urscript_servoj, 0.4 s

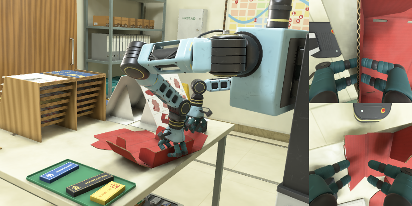R joints 49 45 -69 93 65 -79 -44, 467 -200 53, 0 8 -100, 3 100 8, 34, tips 19 -28 112, 19 22 110, -19 22 110, -19 -28 112. L joints 85 14 -126 99 70 -55 -87, 392 34 22, 11 0 -99, 99 -2 11, 0, tips 19 7 107, 19 -6 107, -19 -6 107, -19 6 107. Torso joints 773. Base. Camera -336 911 516, 67 -70 -23, -72 -70 5
servoj([0.8569, 0.7837, -1.2123, 1.6290, 1.1266, -1.3731, -0.7631]) # right
rq_move(178) # right
set_thumb([0.019, -0.028, 0.112]) # right
set_index([0.019, 0.022, 0.110]) # right
set_middle([-0.019, 0.022, 0.110]) # right
set_ring([-0.019, -0.028, 0.112]) # right
servoj([1.4868, 0.2499, -2.1922, 1.7244, 1.2241, -0.9545, -1.5142]) # left
rq_move(255) # left
set_thumb([0.019, 0.007, 0.107]) # left
set_index([0.019, -0.006, 0.107]) # left
set_middle([-0.019, -0.006, 0.107]) # left
set_ring([-0.019, 0.006, 0.107]) # left
set_torso([0.773])
set_base([0.000, 0.000, 0.0000])

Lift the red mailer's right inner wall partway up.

servoj([0.8879, 0.7038, -1.2197, 1.6292, 1.1098, -1.4301, -0.6931]) # right
rq_move(174) # right
set_thumb([0.019, -0.027, 0.112]) # right
set_index([0.019, 0.026, 0.111]) # right
set_middle([-0.019, 0.025, 0.111]) # right
set_ring([-0.019, -0.025, 0.112]) # right
servoj([1.4761, 0.2410, -2.1937, 1.7045, 1.2308, -0.9512, -1.5245]) # left
set_thumb([0.019, -0.002, 0.102]) # left
set_index([0.019, 0.010, 0.092]) # left
set_middle([-0.019, 0.010, 0.091]) # left
set_ring([-0.019, -0.009, 0.096]) # left
set_torso([0.772])
set_base([0.000, 0.000, 0.0001])
